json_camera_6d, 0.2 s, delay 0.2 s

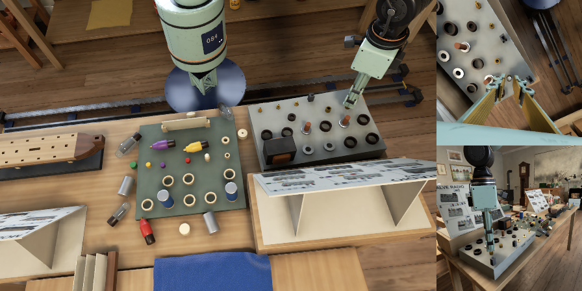R 421 -150 918, 7 47 88, 55 -76 36, 24. Base. Camera 880, -8 -47 -88
{"arm": {"position": [0.421, -0.150, 0.918], "rotation": [-0.833, -0.455, 0.313, 0.548, -0.757, 0.357], "gripper": 0.024}, "base": [0.000, 0.000, 0.000]}

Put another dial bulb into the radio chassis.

{"arm": {"position": [0.388, -0.157, 0.860], "rotation": [-0.872, -0.395, 0.289, 0.483, -0.788, 0.381], "gripper": 0.027}, "base": [0.000, 0.000, 0.000]}
